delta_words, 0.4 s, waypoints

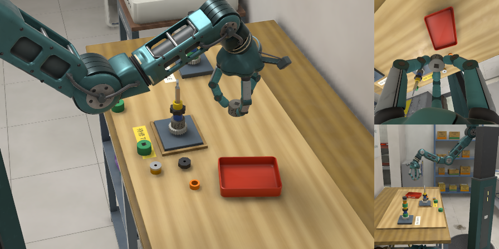R 110 747 1027, 0 100 0, -72 0 -70, 32, tips 0 -24 152, 21 12 153, -21 12 152. Base. Camera 962, 0 62 79, 100 0 0

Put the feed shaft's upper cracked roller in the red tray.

R right 23 down 89 near 24 cw 7 close 15t500506498i492495497m506496498 B500500500
